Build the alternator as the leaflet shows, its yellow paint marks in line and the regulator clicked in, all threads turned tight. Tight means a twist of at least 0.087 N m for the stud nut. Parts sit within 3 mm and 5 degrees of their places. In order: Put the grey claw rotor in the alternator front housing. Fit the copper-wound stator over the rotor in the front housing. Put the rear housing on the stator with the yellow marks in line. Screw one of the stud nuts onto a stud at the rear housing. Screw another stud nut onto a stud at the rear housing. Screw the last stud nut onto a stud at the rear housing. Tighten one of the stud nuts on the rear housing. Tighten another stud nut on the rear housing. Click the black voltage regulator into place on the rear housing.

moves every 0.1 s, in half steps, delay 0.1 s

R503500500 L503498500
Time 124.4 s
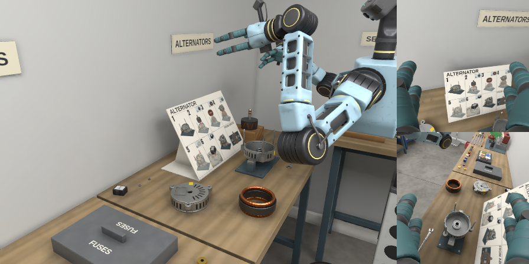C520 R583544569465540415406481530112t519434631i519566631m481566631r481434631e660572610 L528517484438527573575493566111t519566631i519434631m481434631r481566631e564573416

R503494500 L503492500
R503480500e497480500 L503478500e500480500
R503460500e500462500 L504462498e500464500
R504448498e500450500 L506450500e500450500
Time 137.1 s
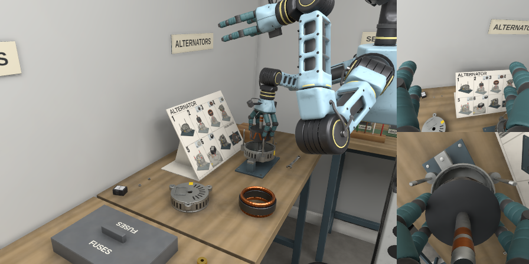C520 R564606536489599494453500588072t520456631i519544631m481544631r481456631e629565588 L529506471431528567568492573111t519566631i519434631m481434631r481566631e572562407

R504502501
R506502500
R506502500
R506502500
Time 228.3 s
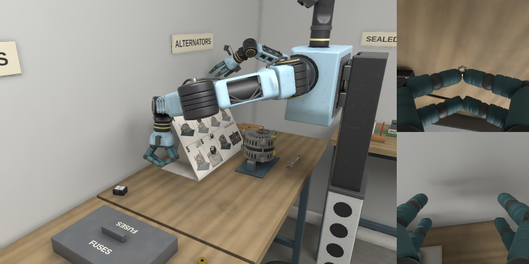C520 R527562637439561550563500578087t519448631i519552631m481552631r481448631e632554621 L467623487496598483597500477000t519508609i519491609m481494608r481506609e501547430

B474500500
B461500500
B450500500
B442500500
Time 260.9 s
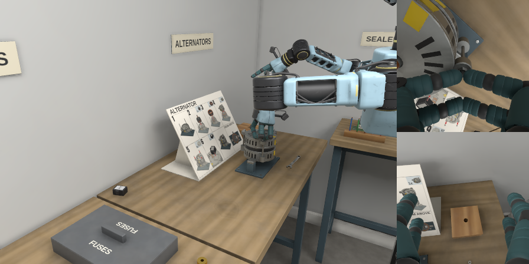C520 R577562606439561550563500578112t519434631i519566631m481566631r481434631e681554590 L559610517483598498514500401000t519508609i519491608m481495607r481505606e549546445

Lm500510489
L501500499t500492494i500512491m500506493r500494493
Lt500498499i500504498m500499499r500500499
R501500499501498499500t500507500i500493500m500493500r500507500 L501496499t500501500i500499500m500495501r500505501
R504506498505490488500t500512500i500488500m500488500r500512500 L501484499t500504500i500496500m500493501r500507501
R508516497510480477500t500511500i500488500m500488500r500512500 L500468497501500501500t500506500i500494500m500491501r500509501
R513528495518464460500t500511500i500489500m500489500r500511500 L494444492507494504500t500508500i500492500m500490501r500510501
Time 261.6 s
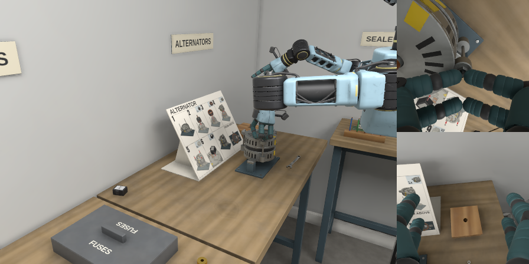C520 R577563606439563549560497580098t519443631i519558631m481558632r481442631e682554590 L559609517482598498514500401004t519510609i519490609m481490607r481510607e549545445

R515538492525450447500t500511500i500489500m500489500r500511500 L484428485520484508500m500493502r500507502
R518550492527434435500t500511495i500489496m500489496r500511495 L464428475545464517500e480482419
R521558492530424429500t500511489i500489491m500489491r500511490 L443436464566448523500e479498381
R522566491525414428500t500516483i500485485m500485485r500516484 L430442458583436522500
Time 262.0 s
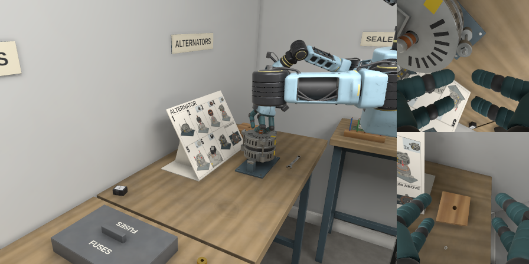C520 R579571605447575541528470591071t519457629i519545630m481545630r481455629e681553590 L555598515476596511525517405018t519517609i519483609m481482609r481518608e546542433

R522568491524408430500t500514485i500485484m500485484r500515484 L423444454590430515500
R524576492518404433500t500510489i500488487m500488487r500512488 L417444451589426503500
R524578495514400437500t500508494i500491491m500491491r500509492 L407442450585422494500m500501500
R524584495509396443500t500508496i500492494m500492494r500508495 L397440449576416483500r500499500
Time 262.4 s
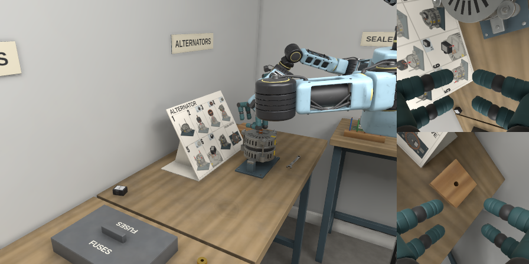C520 R583583604463589527464459584039t519473611i519528613m481528613r481472613e678553590 L541588508457580542556560443018t519517609i519483609m481481609r481518609e547545408

R522588496505394447500t500508498i500492497m500492497r500509497 L389438447567410472500
R522592496499392450500t500501499i500497498m500497498r500503498 L384438445559406465500
R522594496495390455500t500508495i500487492m500487492r500513492 L384438445556406462500
R522598493490390461500t500504498i500494497m500494497r500505497 L384442445558406464500
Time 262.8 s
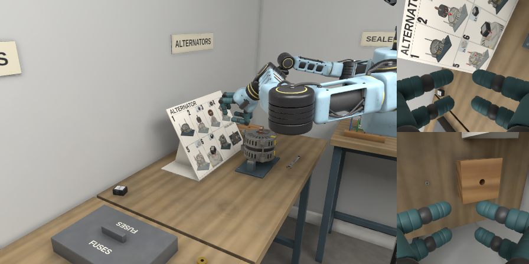C520 R587599603481597511412478542024t518480609i519521609m481521609r481480609e673555589 L521577500446570546581559505018t519517609i519483609m481482609r481518609e550545398

R522600493484390467500t500509495i500487492m500487492r500513492e457520490 L386444444561408466500
R522598493480394471500t500501500i500498501m500498501r500502501e454520488 L390448445562412470500
R521594495478400477500t500497503i500504505m500504505r500496505e450518487 L397454449561420478500
R518584495478414483500i500507506m500507506r500493506e450522484 L412464457556432483500
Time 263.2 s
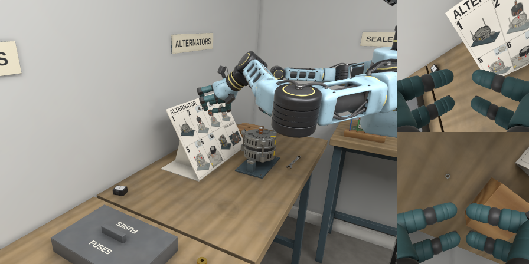C520 R591616602499600495402498482008t518486606i519511604m481511604r481489604e666559588 L501568491437567539571530564018t519517609i519483609m481482609r481517608e551544395

R517570496480430487500 L428470463548444489500
R513552498484448491500 L448478474536458493500
R510536498488462495500 L465484482527470495500
R506520497 L483492489
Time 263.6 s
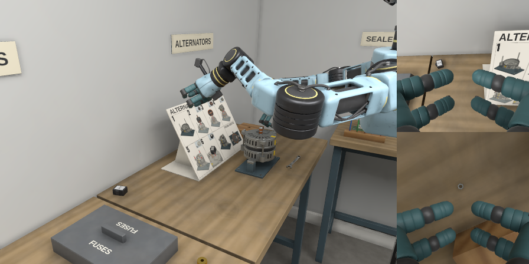C520 R594627601510598485415501447018t518483609i519517609m481517609r481483609e661561586 L490563485430563535550507587018t519517609i519483609m481482609r481517608e551545395

hold
L500498497501498501500
hold
hold
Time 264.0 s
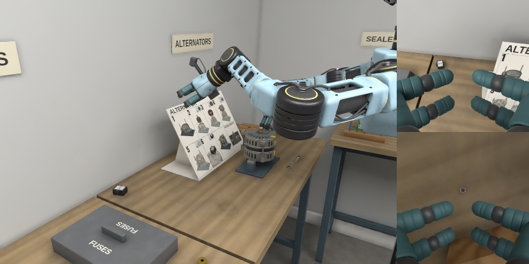C520 R594630601513598484420500439018t518483609i519517609m481517609r481483609e659562585 L487562484429561534543500590018t519517609i519483609m481482609r481517608e551545395

hold
hold
hold
L504498501
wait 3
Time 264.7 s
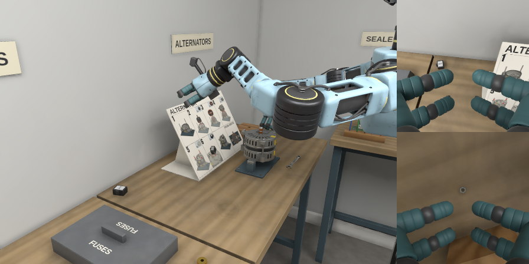C520 R594630601513598484420500440018t518483609i519517609m481517609r481483609e659562585 L487562484429561534543500590018t519517609i519483609m481482609r481517608e551545395

R503500500501498501500
R503510497512496511500
R504524496525494520500
R505544491540490534500 L504498498
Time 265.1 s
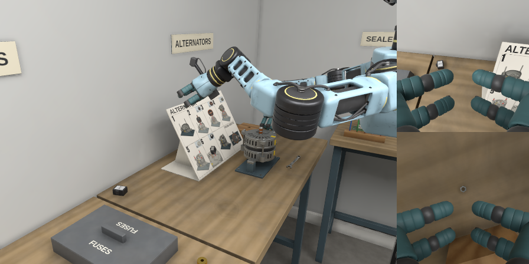C520 R594632601508599490421500438018t518483609i519517609m481517609r481483609e663563586 L487562484429561534543500590018t519517609i519483609m481482609r481517608e551545395

R507556490546488539500
R505558488537490534500
R502552491522494520500
R501540496
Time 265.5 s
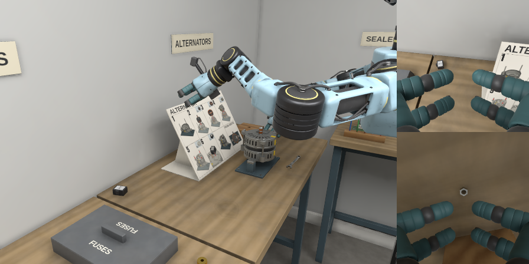C520 R594641600490599512425500434018t518483609i519517609m481517609r481483609e673565586 L488562484429561534543500590018t519517609i519483609m481482609r481517608e551545395

R501528499
R501518499
R501512499
hold
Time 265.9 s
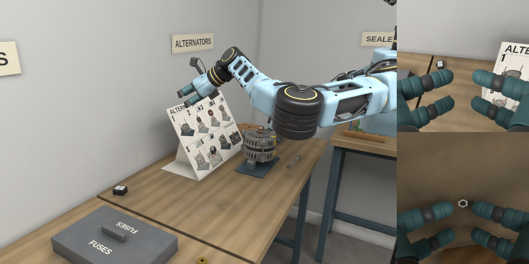C520 R594645600489599513425500434018t518483609i519517609m481517609r481483609e673566586 L487562484429561534543500590018t519517609i519483609m481482609r481517608e551545395

R501504499
hold
hold
R503498497501492501500
R501496496501488501500t500505500i500495500m500495500r500505500
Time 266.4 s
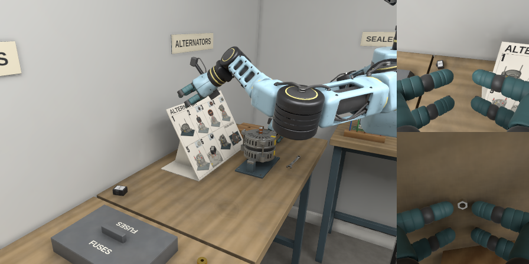C520 R594646600489599513425500433018t518483609i519517609m481517609r481483609e673567585 L487562484429561534543500590018t519517609i519483609m481482609r481517608e551545395

R501496496501488501500
Rt500505500i500495500m500495500r500505500
Rt500505500i500495500m500495500r500505500
Rt500505500i500495500m500495500r500505500
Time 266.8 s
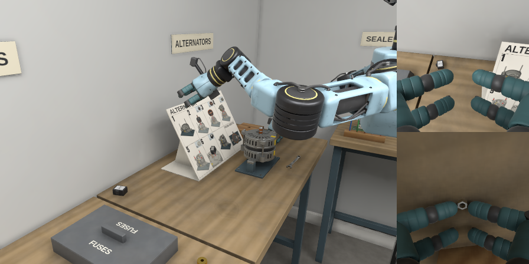C520 R594645600487598513430500429008t518488609i519512609m481512609r481488609e674567586 L487562484429561534543500590018t519517609i519483609m481482609r481517608e551545395

Rt500505500i500495500m500495500r500505500
Ri500498500m500495500r500505500
Rt500501500m500499500r500501500
Rt500502498i500497497m500498497r500502497
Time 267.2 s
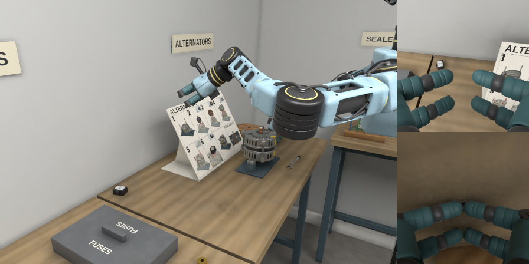C520 R594645600487598513430500429000t518492609i519509609m481507608r481493608e674566586 L487562484429561534543500590018t519517609i519483609m481482609r481517608e551545395

Rt500503497i500494496m500496496r500504496
Rm500495496r500505496
R501498499t500504497i500493496m500495497r500505497
R501496499t500504498i500494497m500496498r500504498
R501490499t500503499i500496498m500498499r500502499
R503482500t500502499m500499500r500501500
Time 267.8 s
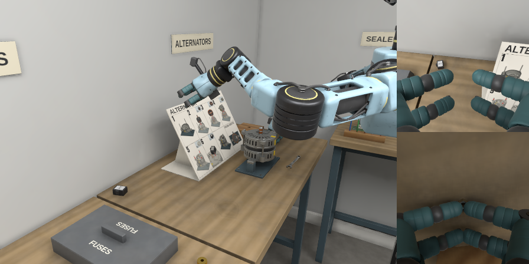C520 R594645599488598513430500429000t519492609i519509609m481506608r481494608e674566586 L487562484429561534543500590018t519517609i519483609m481482609r481517608e551545395

R503470500m500499499r500501499
R503458500
R501450499
R501450499
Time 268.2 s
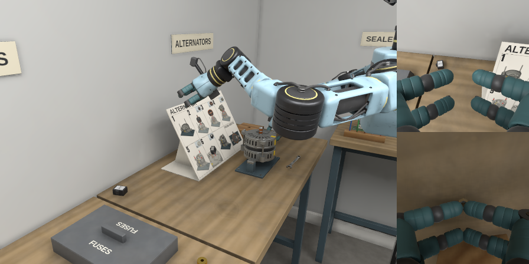C520 R594640600487598513430500429000t519492609i519509609m481507608r481494608e675564587 L487562484429561534543500590018t519517609i519483609m481482609r481517608e551545395

R501464499499500499500
hold
hold
hold
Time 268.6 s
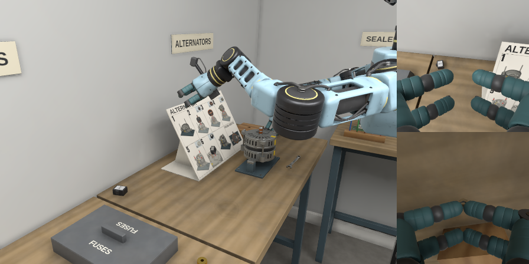C520 R594634599488598512430500429000t519492609i519509609m481507608r481494608e676563587 L487562484429561534543500590018t519517609i519483609m481482609r481517608e551545395

hold
hold
R499484486506486505500
R497470470515468511500
R494446448526442516500
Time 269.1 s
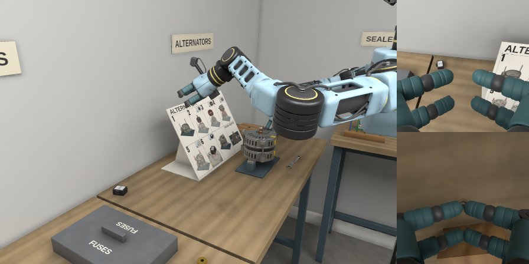C520 R594633599486598514432500426000t519492609i519509609m481507608r481494608e677562588 L487562484429561534543500590018t519517609i519483609m481482609r481517608e551545395

R490430428536422517500i500496497m500498499r500502499
R485416410544402514500i500495496m500497498
R483412397550390508500t500503498r500503498e517470508
R481412390551382501500i500494495m500496497r500504497
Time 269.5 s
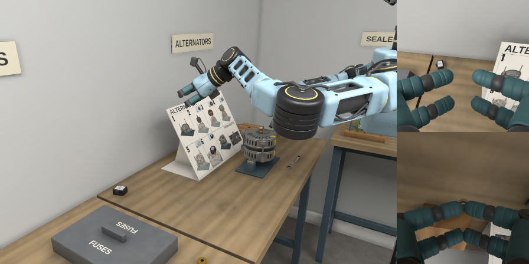C520 R591621587468592523473515405000t519492609i519509609m481506608r481494608e683557589 L488562484429561534543500590018t519517609i519483609m481482609r481517608e551545395

R478416388549380491500t500504497
R478424388547380484500i500493495m500495497r500505497
R477430386543378477500
R476440391532380465500
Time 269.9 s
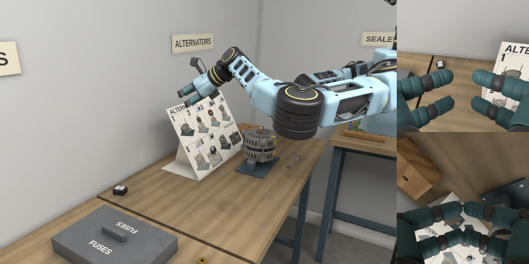C520 R587607568456587522540541418000t519492609i519509609m481506608r481494608e678554590 L487562484429561534543500590018t519517609i519483609m481482609r481517608e551545395

R476450396521382451500
R475462406507390442500
R478474415495398438500
R480490427486412441500
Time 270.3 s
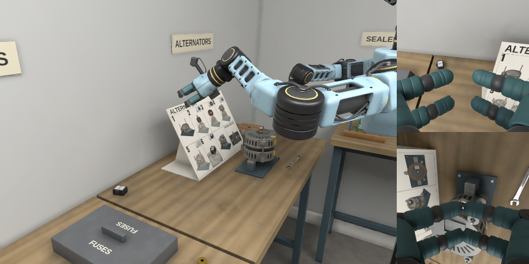C520 R583600552468594510587533462000t519492609i519509609m481506608r481494608e664553589 L487562484429561534543500590018t519517609i519483609m481482609r481517608e551545395

R486506441482428451500i500494495m500497497r500503497
R493520461486452468500i500493495m500496497r500504497
R498528479491474483500
R502524491i500494496
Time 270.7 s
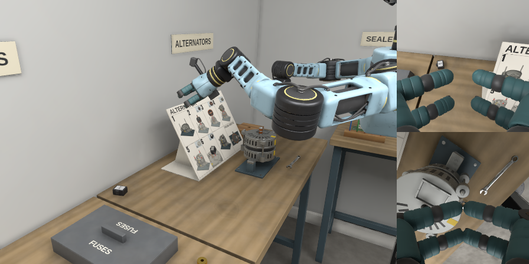C520 R581601540499600493600501506000t519492609i519509609m481506608r481494608e647553583 L487562484429561534543500590018t519517609i519483609m481482609r481517608e551545395

Rt500502498i500496497m500498499r500502499
R503504500m500499499r500501499
hold
Rt500502499
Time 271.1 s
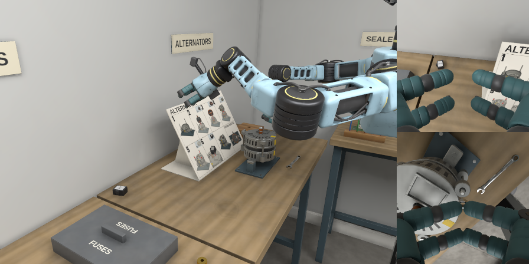C520 R581603540501600492600500509000t519492609i519509609m481507608r481494608e646553583 L487562484429561534543500590018t519517609i519483609m481482609r481517608e551545395

Ri500497498
R501500501
R503504503
R503508503
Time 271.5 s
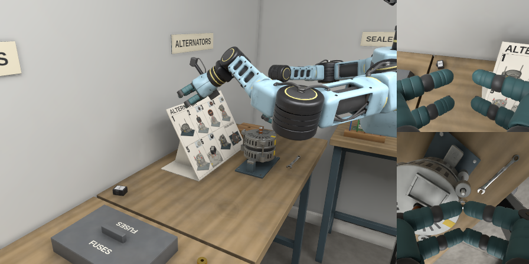C520 R581603540501600492600500509000t519492609i519508609m481507608r481494608e646553583 L487562484429561534543500590018t519517609i519483609m481482609r481517608e551545395

R503512503
R503514500
R503514500
R503512500
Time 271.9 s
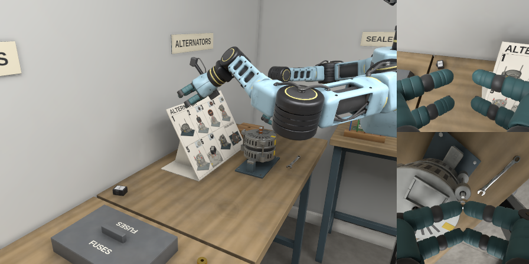C520 R581605540501600492600500509000t519492609i519508609m481507608r481494608e647554583 L487562484429561534543500590018t519517609i519483609m481482609r481517608e551545395

R503512500
R503510500
R503510500
R503508500
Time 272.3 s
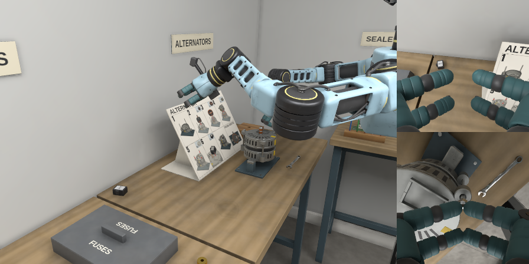C520 R581607540501600492600500509000t519492609i519508609m481507608r481494608e647555583 L487562484429561534543500590018t519517609i519483609m481482609r481517608e551545395

R503508500
R503506500
R503506500
hold
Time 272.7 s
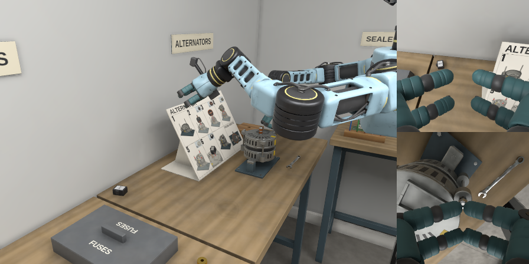C520 R581609540501600492600500509000t519492609i519508609m481507608r481494608e647556582 L487562484429561534543500590018t519517609i519483609m481482609r481517608e551545395

hold
hold
R493502502499548501500t500504497i500495496m500496497r500504497e496496499
R486502503499598501500t500506496i500492495m500494496r500506496
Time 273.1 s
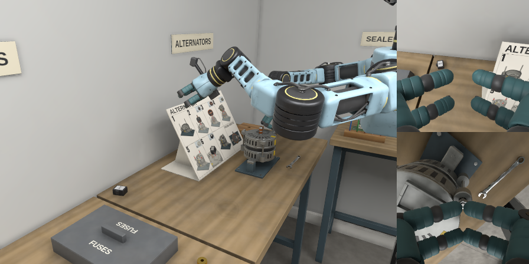C520 R581609540501600492600500507000t519492609i519508609m481507608r481494608e647556582 L487562484429561534543500590018t519517609i519483609m481482609r481517608e551545395

R480502506499636501500i500491494m500493495r500507495
R481502512500648500500t500507495i500489492m500492494r500508494
R482502516500650500500t500508494i500488491m500490493r500509493
R487502520499650501500t500509493i500486489m500489491r500511491
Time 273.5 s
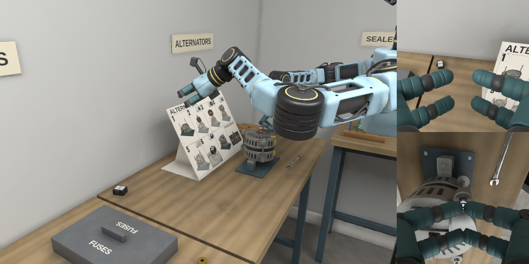C520 R578609541495600493584500446000t519492609i519509609m481506608r481495607e647556582 L487562484429561534543500590018t519517609i519483609m481482609r481517608e551545395

R490502523499650501500t500510492i500485488m500488490r500512490
R495502526499650501500t500511491i500484486m500487488r500513488
R501502525500652500500e500510497
R507502525501652501500
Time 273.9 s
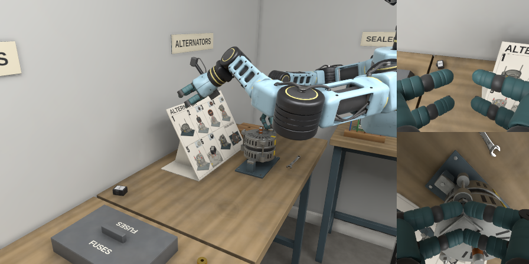C520 R576609544492600499511500401000t519492609i519509609m481505607r481495607e647559582 L487562484429561534543500590018t519517609i519483609m481482609r481517608e551545395

R511502524501652501500
R515502522501650501500
R519502518499650501500
R523502513500652500500
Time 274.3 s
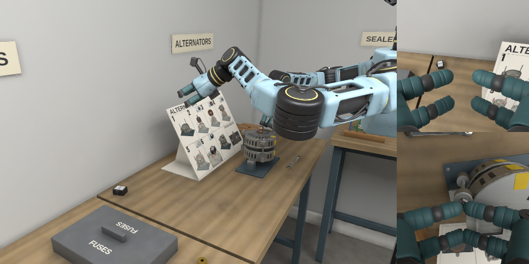C520 R577609549495600507422500437000t519492609i519509609m481505607r481495607e648562581 L487562484429561534543500590018t519517609i519483609m481482609r481517608e551545395

R524502509500652500500
R524502503500652500500e500516492
R524502498500652500500e499500499
R524502492500652500500e497484506
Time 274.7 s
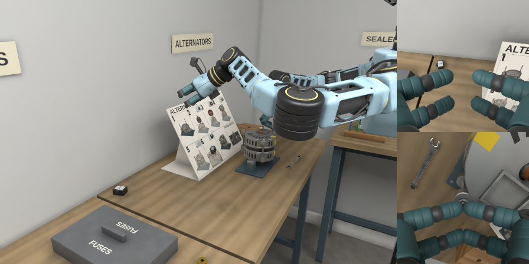C520 R581609550501600508400500510000t519492609i519509609m481505607r481495607e648565580 L487562484429561534543500590018t519517609i519483609m481482609r481517608e551545395

R519502488500652500500e496486504
R518502484500652500500e497490503
R512502481500652500500e499500499
R508502480500652500500e498512493
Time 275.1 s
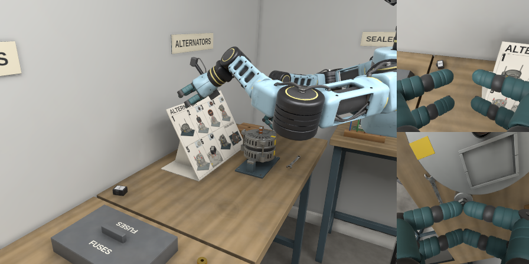C520 R584609547506600505445500583000t519492609i519509609m481505607r481495607e648563580 L487562484429561534543500590018t519517609i519483609m481482609r481517608e551545395

R503502479499652499500e498520490
R499502480499636499500t500508493i500487490m500490492r500510492
R500502494500552497500t500503498i500495497m500496498r500504498
R503502508500458497500t500499500i500501500m500501500r500499500
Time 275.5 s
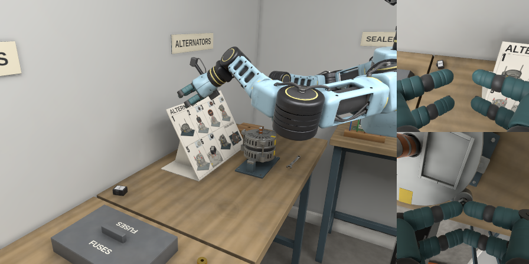C520 R585609543508600497535500594000t519492609i519509609m481505607r481495607e648566579 L487562484429561534543500590018t519517609i519483609m481482609r481517608e551545395

R504502520500388497500t500497500i500504500m500503500r500497500
R501500525501358496500t500494500i500506500m500505499r500495499
R498500526501350496500t500493500i500506500m500506500r500494500
R494498521501348496500t500494501i500503501m500506501r500494501e490468507
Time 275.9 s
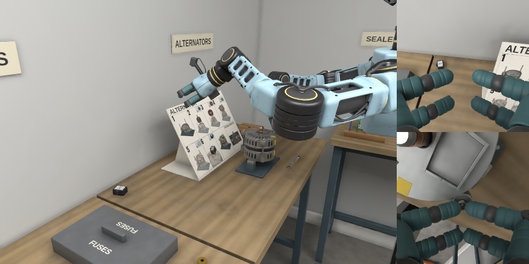C520 R585610546510599503477499597008t519488609i519513609m481509608r481491608e647563580 L487562484429561534543500590018t519517609i519483609m481482609r481517608e551545395

R489498517503350497500t500498500i500501500e490468507
R485498513504350496500e492472506
R482498511504350498500t500501500e495474506
R479498505504348498500
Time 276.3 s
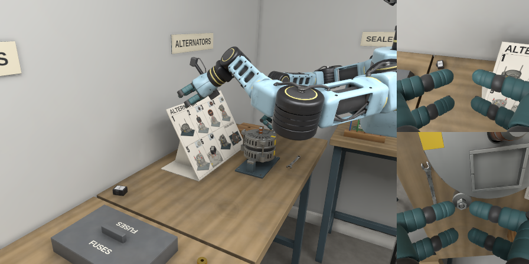C520 R582610550505599512410500543014t519485609i519514609m481514609r481486609e646558581 L487562484429561534543500590018t519517609i519483609m481482609r481517608e551545395

R479498499504348501500t500501500
R480498495504348501500
R481498491504350501500
R485498486504350501500
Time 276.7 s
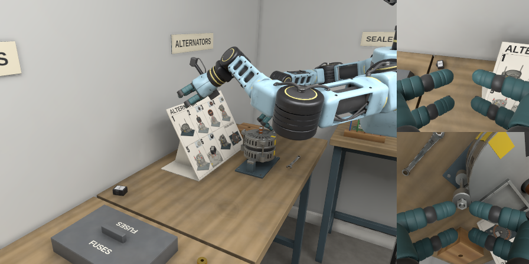C520 R578610550493599513410500457013t519486609i519514609m481514609r481486609e647555583 L487562484429561534543500590018t519517609i519483609m481482609r481517608e551545395

R489498482503350503500e516484512
R492498479502350504500e516482512
R496498478500350503500
R502498477501350501500
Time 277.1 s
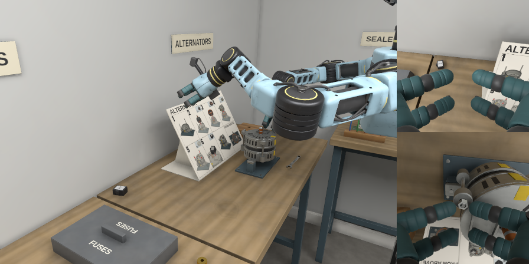C520 R575609546483599504477500403013t519486609i519514609m481514609r481486609e650552585 L487562484429561534543500590018t519517609i519483609m481482609r481517608e551545395

R508498477500348500500
R512500478500348500500
R516500482500348500500
R519500485500350500500t500505500i500495500m500495500r500505500e491494498
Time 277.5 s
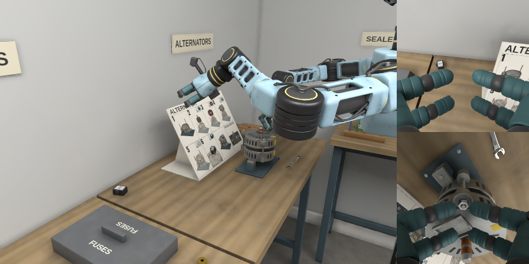C520 R576609542487599490561500421013t519486609i519514609m481514609r481486609e651552585 L487562484429561534543500590018t519517609i519483609m481482609r481517608e551545395

R522498491500350500500e487490496
R522498493500358500500t500505500i500495500e481490494
R517498496500398500500t500505500m500495500r500505500
R511500497499444501500t500505500i500501500m500495500r500505500
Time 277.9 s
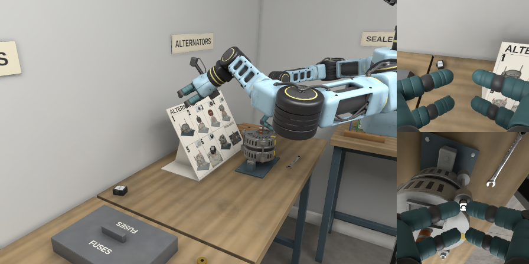C520 R580609540499599483600500494003t519491609i519510609m481510609r481491609e648550584 L487562484429561534543500590018t519517609i519483609m481482609r481517608e551545395

Rt500499500m500495500
Rt500502498i500496497m500498498r500502498
Ri500495497m500498497r500502497
Rt500503499i500495498m500497497r500503497
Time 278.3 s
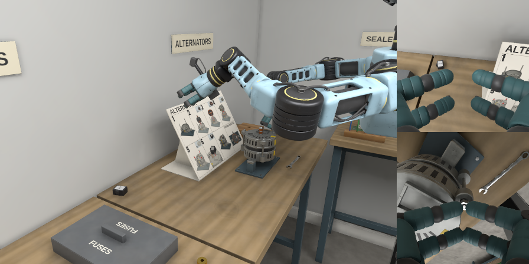C520 R580609540501599483600501510001t519492608i519510608m481507609r481493609e648550584 L487562484429561534543500590018t519517609i519483609m481482609r481517608e551545395

R499500501500528500500i500494497
R492500500500576500500t500504498m500496497r500504497
R486502503500618500500i500493496
R482502508500642500500t500505497m500495497r500505497
